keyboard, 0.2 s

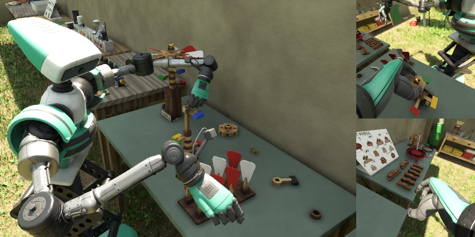R 113 584 563, 33 91 25, 60 0 -80, 32, tips 15 14 124, 16 79 126, 6 43 74, -10 40 66, -21 39 60. L 22 607 1201, -47 88 4, 5 -2 100, 20, tips 15 -21 124, 15 -68 125, 6 -45 62, -10 -43 56, -22 -41 51. Base. Camera 1629, -1 48 88, 100 3 0

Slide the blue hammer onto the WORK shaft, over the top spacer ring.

L> f21 x15
